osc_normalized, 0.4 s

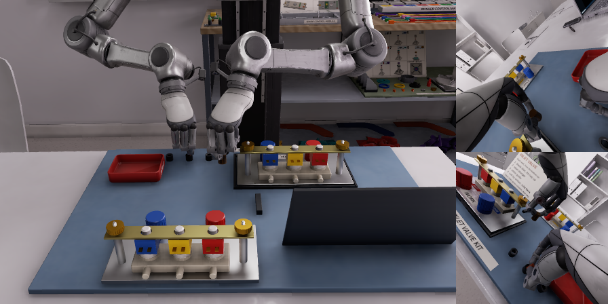R 485 -174 35, 0 0 -100, 95 30 0, 0, tips 18 40 122, 19 60 124, 7 47 77, -11 43 69. L 592 -80 83, 0 0 -100, -91 42 0, 5, tips 17 -35 122, 19 -65 124, 7 -47 73, -11 -44 65. Base. Camera 1364 -44 518, -88 -3 -48, -2 100 -2

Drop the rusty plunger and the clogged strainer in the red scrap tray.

[0.058, -0.121, 0.242, 0.000, 0.000, 0.000, 1.00, -0.003, 0.008, 0.003, 0.000, 0.000, 0.000, 0.001, 0.001, -0.028, 0.000, 0.004, -0.026, -0.130, -0.052, 0.139, -0.002, -0.002, 0.065, 1.00, 0.000, 0.000, 0.000, 0.000, 0.000, 0.000, 0.000, -0.003, -0.007, 0.000, -0.004, -0.007, 0.000, 0.000, 0.000]
